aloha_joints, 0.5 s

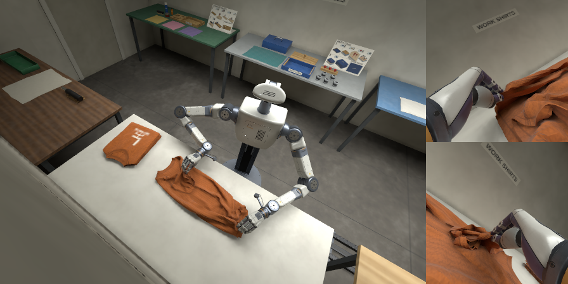R joints 18 74 -63 135 -49 -80 105, 479 -328 76, 79 -24 -57, 56 -12 82, 0, tips 15 42 124, 22 52 126, 4 50 125, -13 47 122, -28 48 109. L joints 33 39 -47 95 -38 -4 92, 661 99 68, 65 -51 -56, -50 28 -82, 0, tips 16 -37 125, 22 -51 126, 3 -51 127, -12 -47 122, -27 -49 109. Torso joints 610. Base. Camera 1033 11 1183, -60 -19 -77, -39 92 7
[0.583, 0.680, -0.825, 1.661, -0.661, -0.067, 1.597, 0.00, 0.016, -0.037, 0.125, 0.022, -0.051, 0.126, 0.003, -0.051, 0.127, -0.012, -0.047, 0.122, -0.027, -0.049, 0.109, 0.316, 1.285, -1.095, 2.355, -0.857, -1.389, 1.831, 0.00, 0.015, 0.042, 0.124, 0.022, 0.052, 0.126, 0.004, 0.050, 0.125, -0.013, 0.047, 0.122, -0.028, 0.048, 0.109, 0.610, 0.000, 0.000, 0.000]

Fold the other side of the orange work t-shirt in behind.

[0.589, 0.686, -0.778, 1.574, -0.678, 0.206, 1.554, 0.00, 0.020, -0.080, 0.102, 0.018, -0.027, 0.114, 0.005, -0.036, 0.119, -0.012, -0.048, 0.122, -0.027, -0.049, 0.109, 0.288, 1.261, -1.100, 2.363, -0.870, -1.453, 1.853, 0.00, 0.021, 0.081, 0.102, 0.018, 0.027, 0.113, 0.005, 0.040, 0.120, -0.013, 0.047, 0.122, -0.028, 0.048, 0.109, 0.610, 0.000, 0.000, 0.000]
